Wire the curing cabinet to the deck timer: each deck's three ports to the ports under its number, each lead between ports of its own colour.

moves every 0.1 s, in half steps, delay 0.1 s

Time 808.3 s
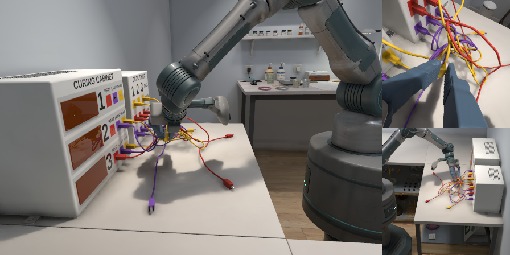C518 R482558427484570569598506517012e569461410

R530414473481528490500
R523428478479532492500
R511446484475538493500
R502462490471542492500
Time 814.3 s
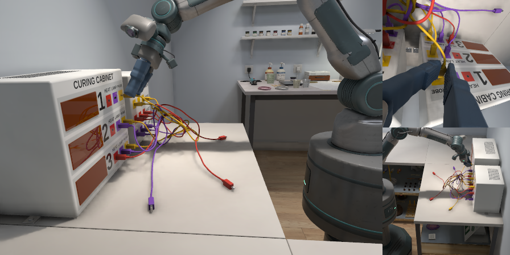C518 R455530422457584466497461408012e575452438

hold
R496496501
R489496502
R487496502
R487496502
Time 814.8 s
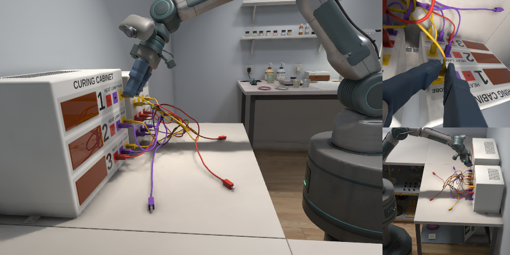C518 R453530422458584466497462408012e573453438

R485496503
R481496503
R479496502
R481496503
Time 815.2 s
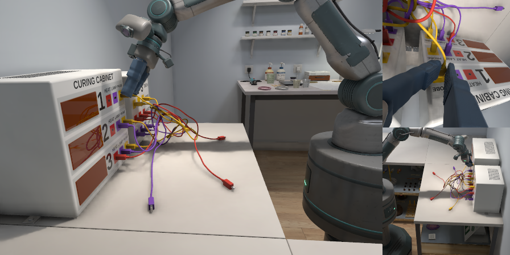C518 R452530422459585466497462408012e571455438

R479498502
hold
hold
R487498502
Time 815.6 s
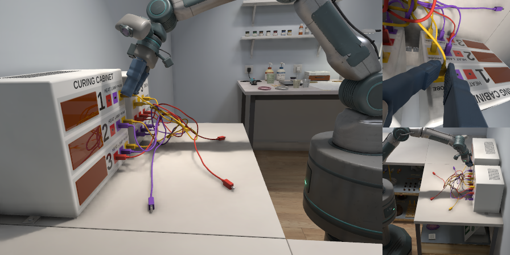C518 R452530422459585466496461408011e571455439

R496496501
R500496502
R502496500501500504510
R502496500
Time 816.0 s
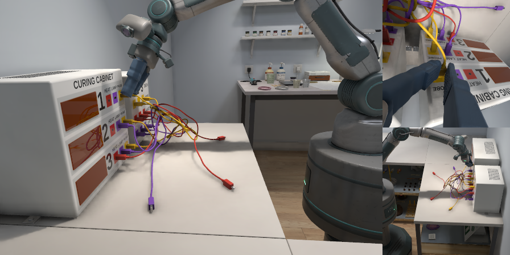C518 R452530422457584466497462408013e572454438

R504494499
hold
R508490502
R509484504
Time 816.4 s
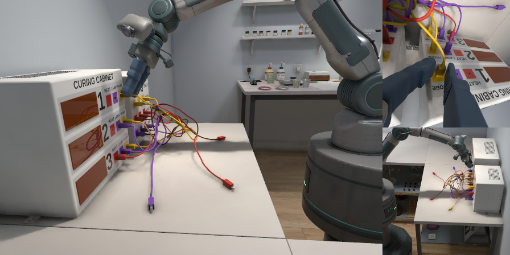C518 R452529422456584467497462408022e573453438

R515478509500502500500
R519472516500506498500
R526472525500512498500
R530482536500522498500
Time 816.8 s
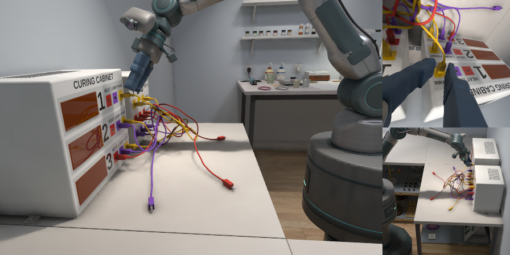C518 R456525425456584469493462408022e578450439

R534496545503534496500
R537510552503546493500
R540520557502554492500
R542524559502556492500
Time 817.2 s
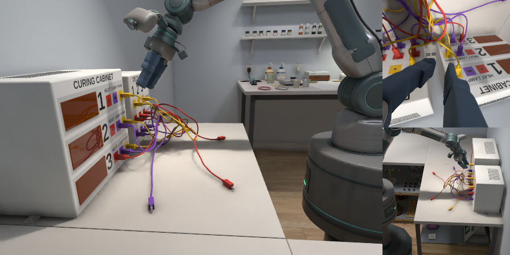C518 R463527436452586484462464415022e586445439

R542524559502556492500
R540526557500558490500
R540528557498558489500
R540530557498556491500
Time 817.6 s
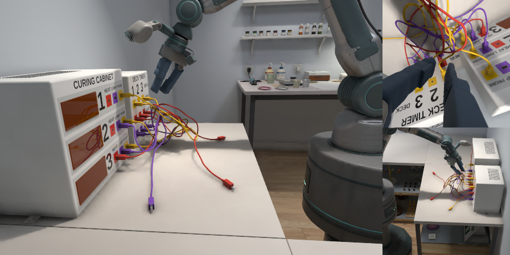C518 R471533448456590503428467439022e590443439

R540530557498556491500
R540530557497558493500
R540530555497558493500
R540532555495556493500
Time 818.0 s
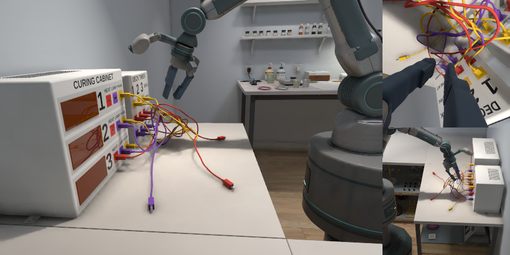C518 R480540460465592518408470475022e590443439

R539532554495556493500
R537532554495558495500
R537532552493558495509
R535534551493556495500
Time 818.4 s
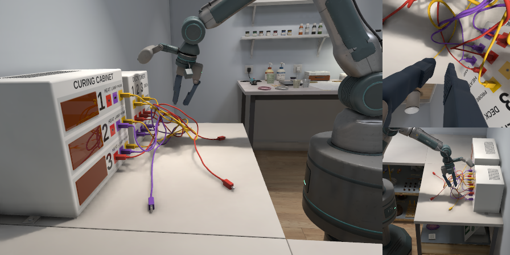C518 R487548472479595525405474517022e586445442

R531536553493556495500
R524542554493556495500
R517546552491554494500
R502550551491552492500
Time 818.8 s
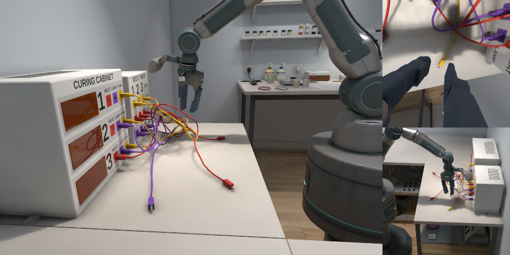C518 R492557483493597524419480555031e579450448

R489554547492548490500
R481556537494536491500
R483552527495522493500
R493540517496510497500
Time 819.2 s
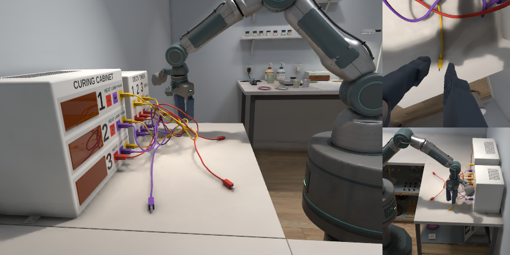C518 R488569491506598519437489577031e566462455

R500526508498504500500
R504510503
hold
R502498500
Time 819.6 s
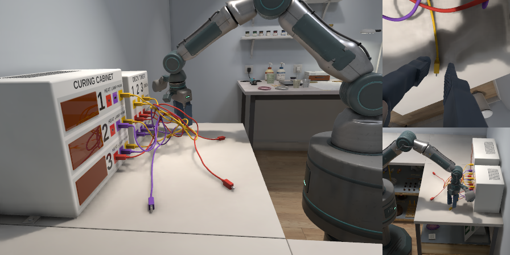C518 R488573492507598518438490578031e564464456

hold
R502498500502500498490
R502500498508500491500
R505502495516500483500
R505502493519498477500
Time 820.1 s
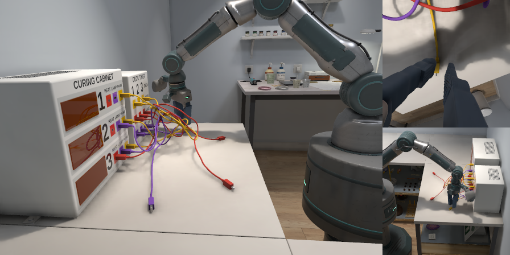C518 R489573492511597522438490578021e562466455

R505502493518498479500
R508504500510500488500
R510510500
R510514502
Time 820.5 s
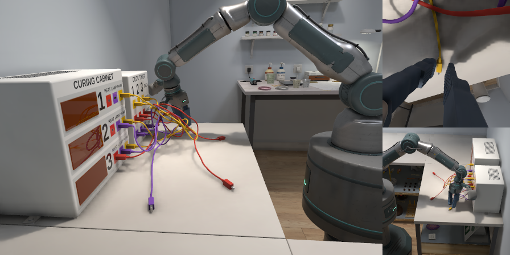C518 R490574492521593530437489577021e558470453

R512516502
R511514504501498496500
R511510504
R507504503
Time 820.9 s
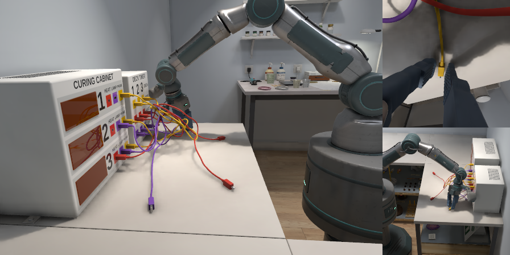C518 R491578492522592531436490576021e557471453

hold
R502498500500500500479
hold
hold
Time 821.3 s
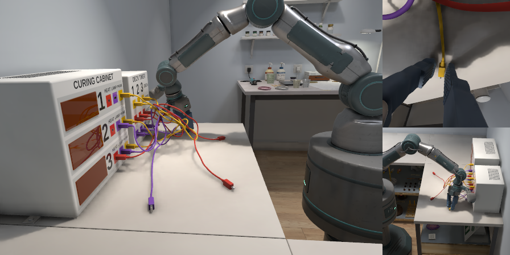C518 R492579492523592531436490576018e557471453

hold
hold
R502492500
R502484500
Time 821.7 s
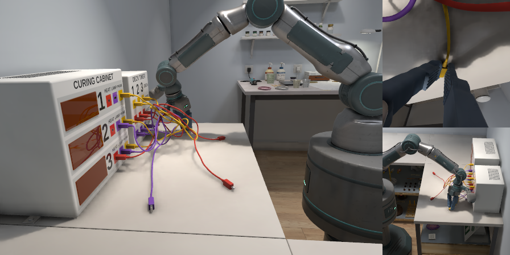C518 R492579492523592531436490576010e557471453

R502470500
R502464500
R502474500
hold
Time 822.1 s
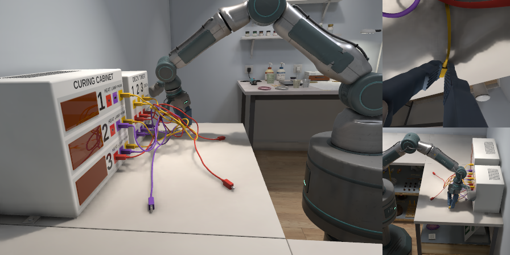C518 R492573492522592531436490576010e559468452

hold
R502496500
hold
R504486501
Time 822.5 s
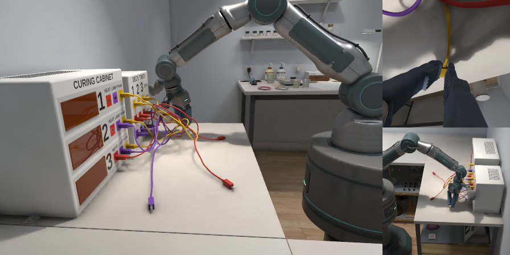C518 R492573492523592531436490576010e559468452

R506470503500498502500
R513450507499494504500
R524436513499488506500
R530436512499480506500
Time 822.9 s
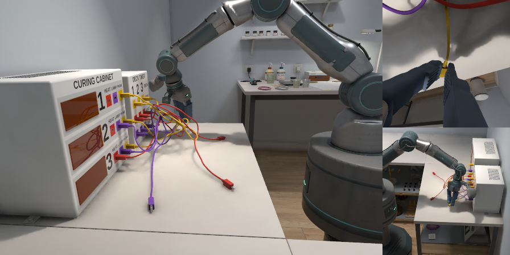C518 R493566493520593532434489574010e565462452

R528444505499472506500
R518452493499460504500
R505456483499450504500
R495458473501446504500
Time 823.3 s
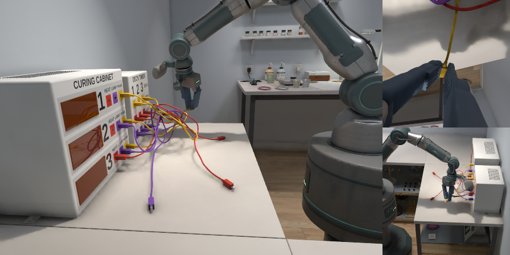C518 R498554493508593535418487555010e577451449

R490462469502444502500
R486466469502442502500
R485470471502442502500
R486470469500444502500
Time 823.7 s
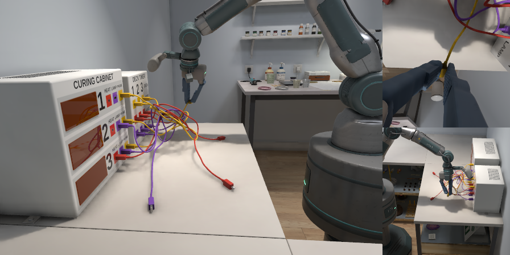C518 R495547487491593536402485516010e586446445

R484470468500444502500
R479470470500442502500
R481472470502442502500
R481472470502442502500
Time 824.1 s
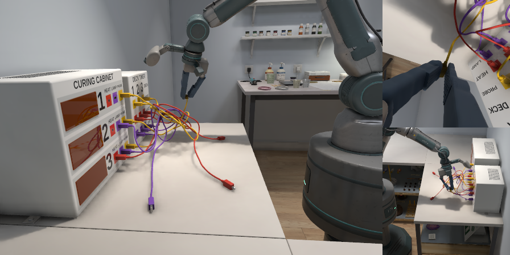C518 R491541480476592530405484473010e592442443

R480472468500442502500
R480474468500442500500
R478474467502442502500
R478472467502442502500
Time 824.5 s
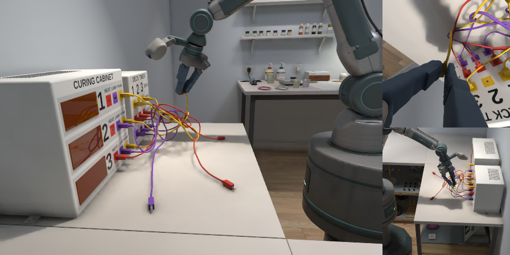C518 R486536473465592518425484436010e596441443

R478472467500442502500
R476474467500442502500
R475474469500444502500
R475476471500448502500
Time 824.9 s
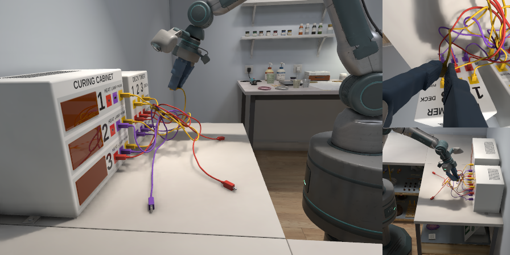C518 R480531466459591502459483410010e595441444

R472480474500454502500
R463488483500464502500
R449492490500476502500
R443508497500486500500
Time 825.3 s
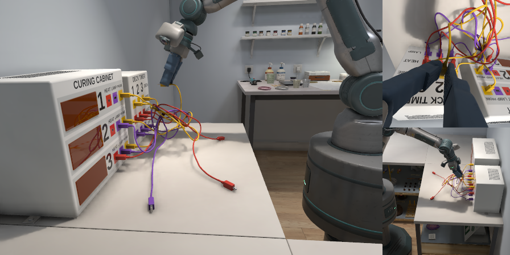C518 R473528461459591489488483402010e587445447

R447526500
R459542502500498502500
R475554503
R489552502
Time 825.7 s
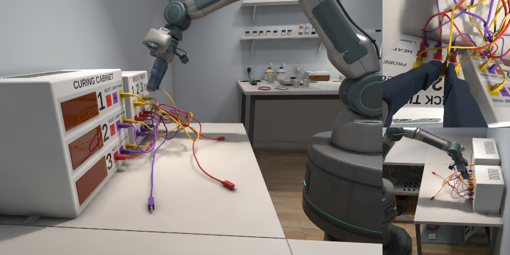C518 R462535461460591487493483402010e577452449

R498540502
R502522500
hold
hold
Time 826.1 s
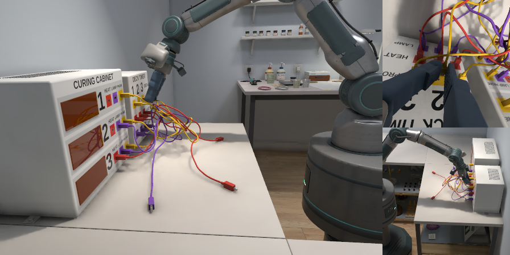C518 R461543462459590487493483402010e575453449

hold
hold
R496496501
R492496500
R490496500
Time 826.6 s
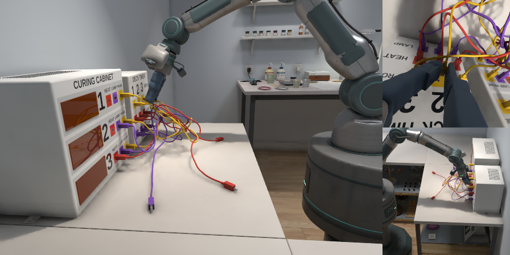C518 R460543462459590487493483402010e574454449

R492496500
R492496500
R492496500
R493496503
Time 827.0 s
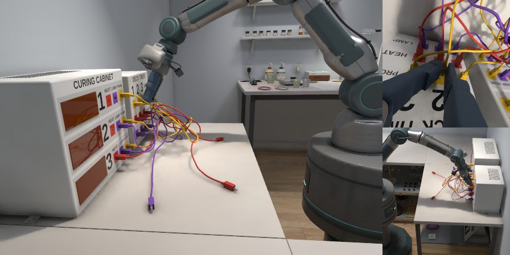C518 R458543462460591487493483402010e572455449

hold
hold
hold
R495496503
R491496502
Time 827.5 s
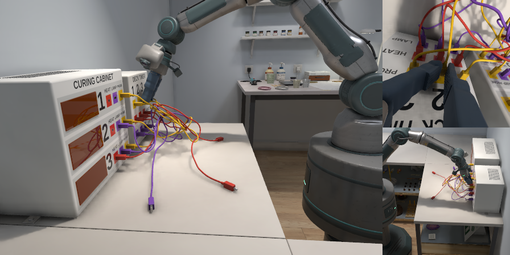C518 R457543462460591487493483402010e572456449

R489496502
R487496504
R483498503
R481498504
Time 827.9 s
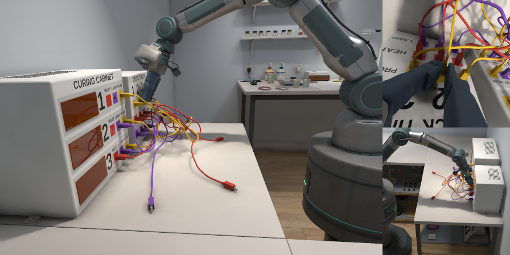C518 R456542462461591487493483402010e570457450

R479498504
R479498504
hold
hold
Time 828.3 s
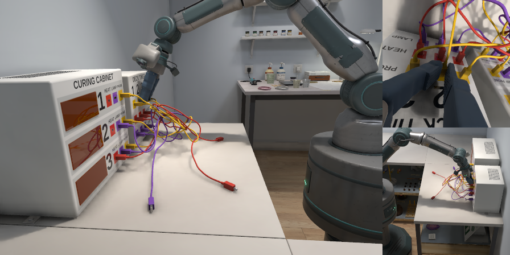C518 R455542462461591487493483402010e569459450

hold
R475498501
R473498503
hold
hold
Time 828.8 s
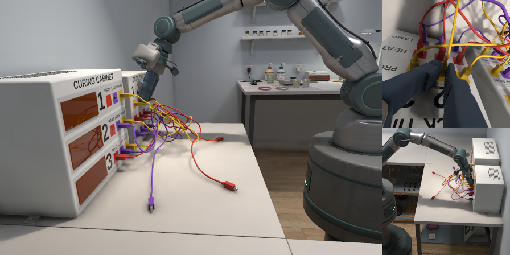C518 R455542462462591487493483402010e568459450

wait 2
R482498501
R492498500
R496498501
R500498500501500504511
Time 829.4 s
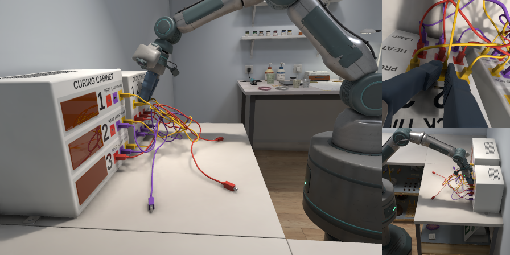C518 R455542462460591487493483402010e570458450

hold
R498496498
R500494498
R504492499
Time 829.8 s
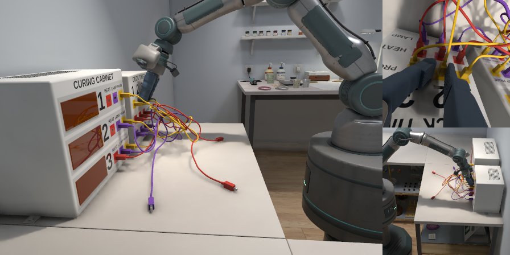C518 R455542462460591487493483402021e570457450

R508482500
R514474501500500500500
R522468504500504500500
R529468506500512498500
